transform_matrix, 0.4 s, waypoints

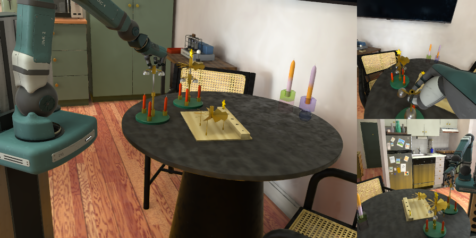R 195 513 980, -31 50 -81, 82 57 3, 5, tips 15 32 124, 16 59 126, 7 44 67. Base. Camera 781 -767 1296, -32 88 -36, 93 36 5
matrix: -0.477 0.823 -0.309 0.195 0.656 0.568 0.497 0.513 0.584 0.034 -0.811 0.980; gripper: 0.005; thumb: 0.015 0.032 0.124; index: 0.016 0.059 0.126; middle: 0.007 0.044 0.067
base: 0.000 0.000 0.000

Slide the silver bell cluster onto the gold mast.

matrix: -0.409 0.855 -0.320 0.195 0.640 0.519 0.567 0.512 0.650 0.027 -0.759 0.954; gripper: 0.000; thumb: 0.017 0.038 0.123; index: 0.017 0.051 0.124; middle: 0.007 0.044 0.066
